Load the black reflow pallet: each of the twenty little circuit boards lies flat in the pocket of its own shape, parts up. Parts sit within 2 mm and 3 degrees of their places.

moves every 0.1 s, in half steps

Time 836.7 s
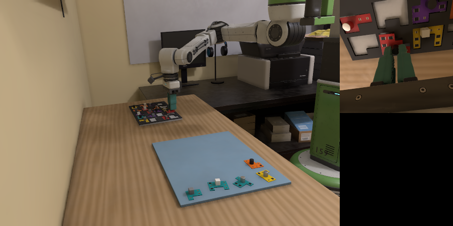C519 R496597547500600500466500594011e558520604

R500514500e496504497
R500506502e500500500
R500504500
hold
hold
R500498500500500500510
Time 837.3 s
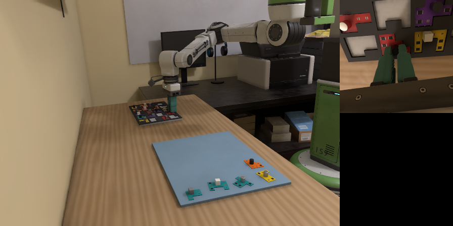C519 R496600547500600500462500592011e557520604

R500498500500500500508
hold
R500500500
hold
hold
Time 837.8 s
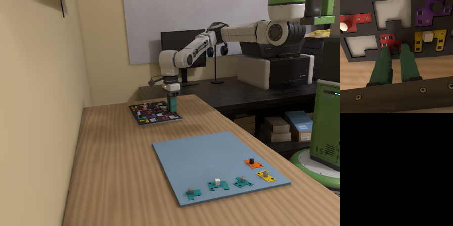C519 R496600547500600500461500592019e557520604

R502488500
R502468500
R504458490
R511462473
R523474447500502500500
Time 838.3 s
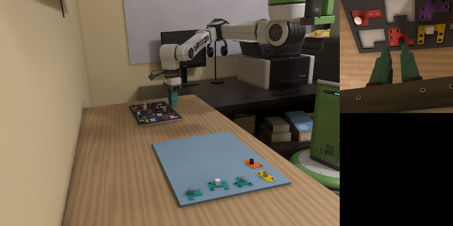C519 R497593544500600500462500592019e557516604

R535482423500504500500e475488482
R544488404500504500500e462490471
R548492396500504500500
R548494396
R546498396500504500500
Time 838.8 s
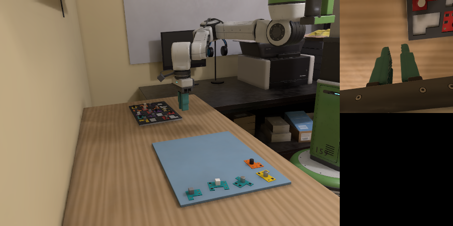C519 R509590519500600500465500594019e547515596

R546498396500504500500
R545498398500504500500e442504436
R547498398
R547498398498504500500
R548500396498504500500
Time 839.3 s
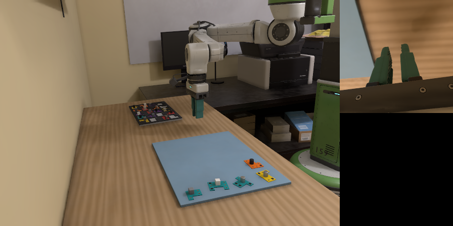C519 R521590492500600500468500595019e532518578

R545500398500504500500
R545500398500504500500e450506398
R546500396
R546500396498504500500
R545500398
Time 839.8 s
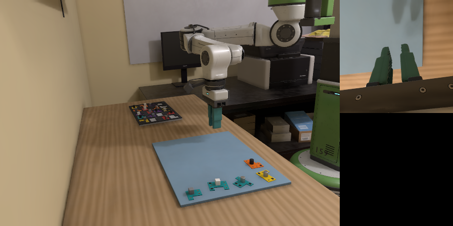C519 R533590465500600500472500596019e520521552

R547502398500504498500
R547502398500504500500e485504384
R545502398500504500500
R545504398498504500500
R545508400498504500500
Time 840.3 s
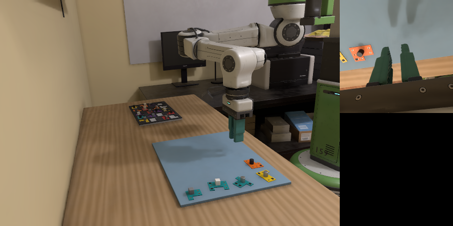C519 R545591438500600500475500597019e517524522

R544510404500504500500
R536516421e517512412
R525524445e514512441
R513520470
R506510487
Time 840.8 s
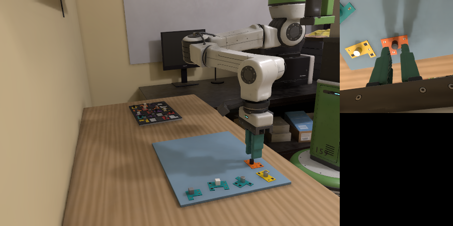C519 R552596422500600501477499597019e521527502

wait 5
R500498502
hold
hold
R500500500
hold
R500502500
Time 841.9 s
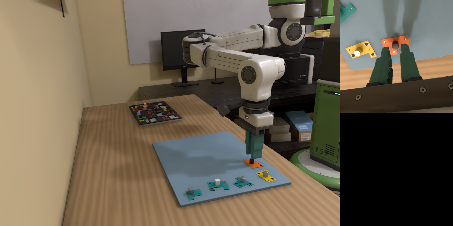C519 R552596422500600500476500597019e521528502

R500512500500502500500
R500522500
R500524500
R502516500
hold
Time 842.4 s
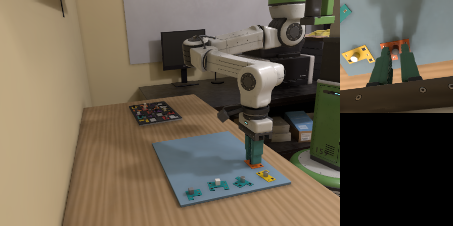C519 R552600422500600500477500597019e521530502

R500500500
R500500502498500500488
hold
R500500500500500500500
hold
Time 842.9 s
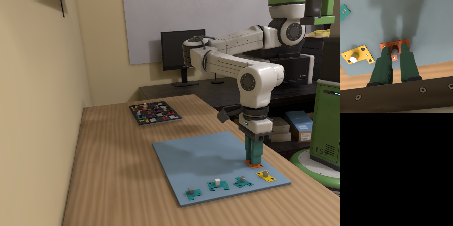C519 R552600423500600500477500597013e521531503

hold
hold
R500496500
R502476500
R499458504
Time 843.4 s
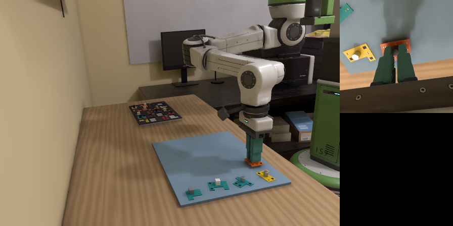C519 R552597422500600500477500597010e521530502

R491458517
R482470537e487472540
R469478564500498500500
R457484588
R451488599
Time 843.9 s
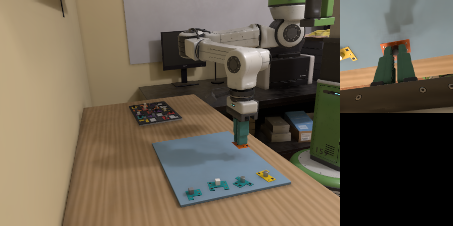C519 R545591435500600500476500597010e518524516

R451494599
R451496599502498500500e502486608
R451498599e508484607
R451498599500498500500e516486608
R451498599500498500500
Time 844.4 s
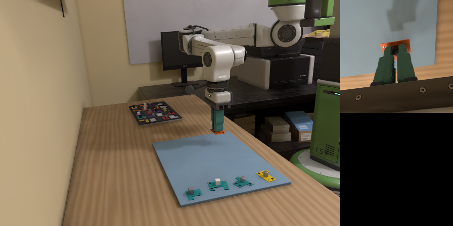C519 R531590463500600500475500597010e519522546

R451496599
R451502599502498500500
R451500599
R451500599500498500500e544486590
R451500599500498500500e546486587
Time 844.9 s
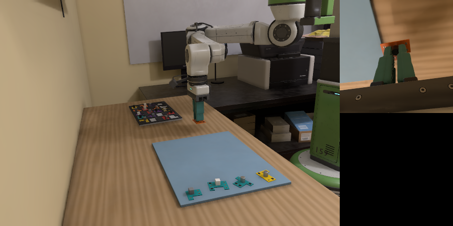C519 R518590490500600500473500596010e528519572

R451500601e551486582
R451502599e551490571
R451502599500498500500e552490565
R451504599e551494559
R451506599502498500500e546494550
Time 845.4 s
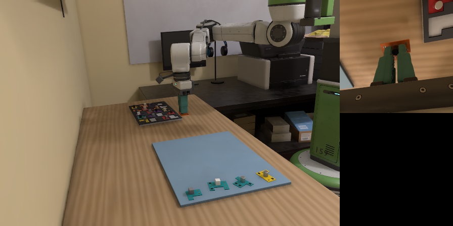C519 R505591516500600499472501596010e542517591

R452508595
R457514586
R469518566500498502500
R479522543
R490516521
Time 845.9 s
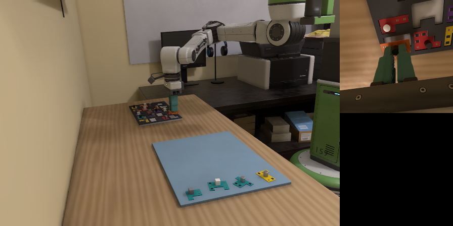C519 R497595533500600500471500596010e550519598

hold
hold
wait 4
R500498498
hold
hold
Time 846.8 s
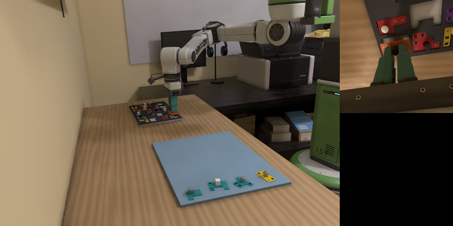C519 R497595533500600500471500596010e550519599

R500500500
hold
R500502500
R500514500
R498524500
R498524500
R500516500
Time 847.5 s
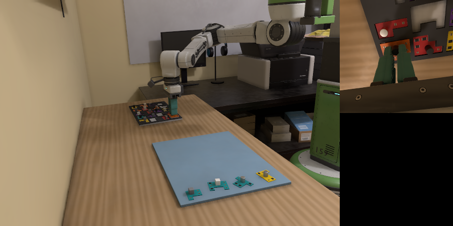C519 R496599533500600500471500596010e550522598

hold
hold
hold
R500498500500500500510
R500500500500500500508
hold
